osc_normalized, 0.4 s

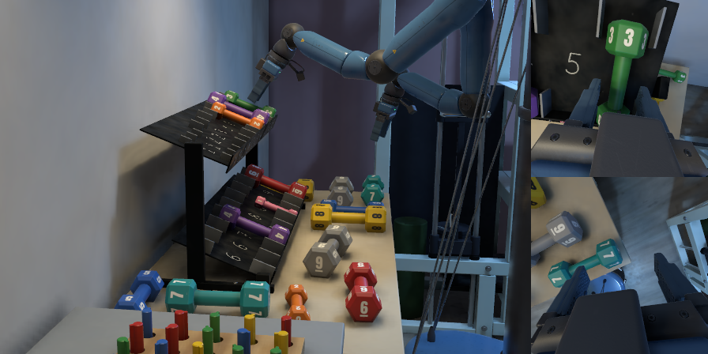R 363 -402 211, 29 -6 -95, -20 -98 0, 94. L 731 -23 377, 54 3 -84, 6 -100 0, 53. Base. Camera 230 2139 587, 21 -96 -21, -98 -21 0

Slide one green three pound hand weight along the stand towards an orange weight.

[0.000, 0.000, 0.000, 0.000, 0.000, 0.000, -1.00, 0.121, 0.010, -0.190, 0.000, 0.000, 0.000, -0.12, 0.000, 0.000, 0.000]
